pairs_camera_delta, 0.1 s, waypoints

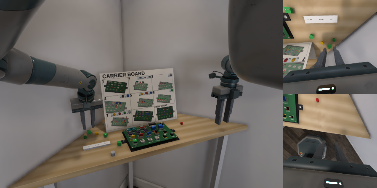R 371 122 723, 0 95 32, 93 -12 34, 40. L -261 155 775, -14 81 57, -89 15 -43, 29. Base. Camera 449, 0 -95 -32

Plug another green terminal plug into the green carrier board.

R: position x=+0 y=+1 z=+0 rotation rx=+0.0 ry=-0.2 rz=-0.2 | L: position x=-3 y=+1 z=+2 rotation rx=+0.6 ry=+1.1 rz=+0.5 | base forward=+0 left=+0 turn_left=+0.0
